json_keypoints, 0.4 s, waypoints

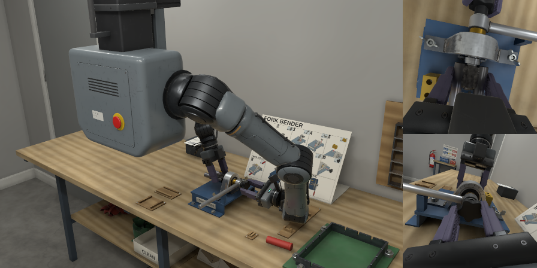R 463 -78 84, 0 100 0, 91 0 42, 41. L 462 57 90, 0 -38 -92, -100 0 0, 59. Base. Camera -702 -908 818, 70 63 -34, 67 -75 -3
{"right": {"points": [463.6, -197.6, 84.0, 435.6, -77.7, 71.4, 490.7, -77.5, 97.1]}, "left": {"points": [462.1, 102.4, 200.5, 422.7, 56.5, 89.6, 501.9, 56.7, 89.6]}, "base": [0.0, 0.0, 0.000]}

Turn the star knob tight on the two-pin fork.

{"right": {"points": [464.0, -197.3, 85.3, 441.2, -77.5, 99.2, 486.0, -77.1, 73.4]}, "left": {"points": [462.4, 101.9, 203.7, 429.0, 57.0, 92.3, 496.4, 57.2, 92.4]}, "base": [-0.4, -0.1, 0.000]}
